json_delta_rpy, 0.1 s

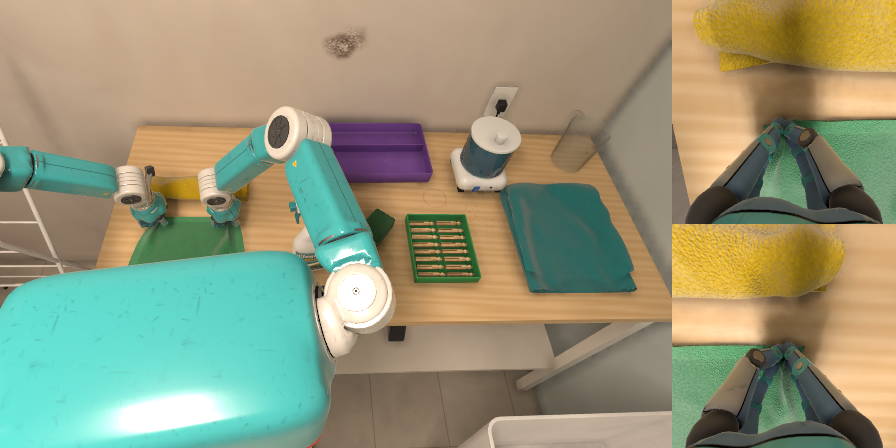R 486 -50 17, 27 -3 -96, -77 -60 -19, 3, tips 0 -6 125, 7 0 128, 0 10 124, -16 0 122. L 509 132 17, 26 -3 -97, 58 -79 18, 7, tips 0 5 126, 7 0 128, 0 -16 123, -11 0 124. Base. Camera -204 -152 992, 54 -15 -83, -18 -98 7

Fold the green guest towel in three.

{"right": {"position": {"x": -0.3, "y": -0.1, "z": 3.0}, "grip": 0.00, "thumb": {"thumb_x": 0.0, "thumb_y": 8.0, "thumb_z": -7.8}, "index": {"index_x": -10.7, "index_y": 0.0, "index_z": -14.1}, "middle": {"middle_x": 0.0, "middle_y": -10.3, "middle_z": -11.6}, "ring": {"ring_x": 10.5, "ring_y": 0.0, "ring_z": -9.8}}, "left": {"position": {"x": -0.5, "y": 0.1, "z": 3.3}, "grip": 0.00, "thumb": {"thumb_x": 0.0, "thumb_y": -3.3, "thumb_z": -2.1}, "index": {"index_x": -4.6, "index_y": 0.0, "index_z": -2.3}, "middle": {"middle_x": 0.0, "middle_y": 4.1, "middle_z": -2.0}, "ring": {"ring_x": 3.2, "ring_y": 0.0, "ring_z": -2.6}}}
